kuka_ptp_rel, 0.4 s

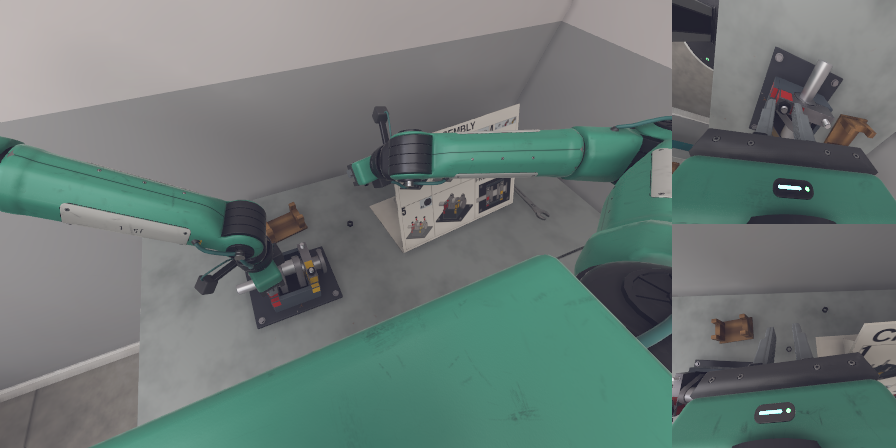R joints 70 66 -84 131 -145 64 67, 561 -262 220, 69 11 -71, 16 -99 1, 25. L joints 103 12 -124 120 -95 56 -153, 402 14 124, 0 0 -100, 98 20 0, 25. Torso joints 781. Base. Head -22 54. Camera 123 -30 682, 54 -22 -81, -37 -93 0

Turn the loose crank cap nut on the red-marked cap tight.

L: PTP_REL {A1 -0.24, A2 0.77, A3 1.62, A4 0.30, A5 0.72, A6 1.80, A7 22.75}
